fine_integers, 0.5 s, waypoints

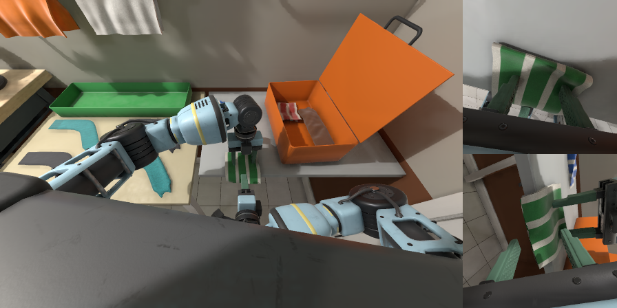R 385 1 789, 90 15 -40, 40 8 91, 62. L 478 13 797, -20 -4 -98, 26 -97 -1, 60. Base. Head 9 57. Camera 182 11 1299, 53 9 -84, 16 -99 0
38471,61,78948,13892,16576,10659,6199,47821,1349,79739,30804,4037,-3201,6040,0,0,0,1603,9988

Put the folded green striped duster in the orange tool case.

39909,1079,77590,13621,16216,10948,6258,47814,1352,79618,30817,4036,-3216,6045,18,4,1,1596,9976
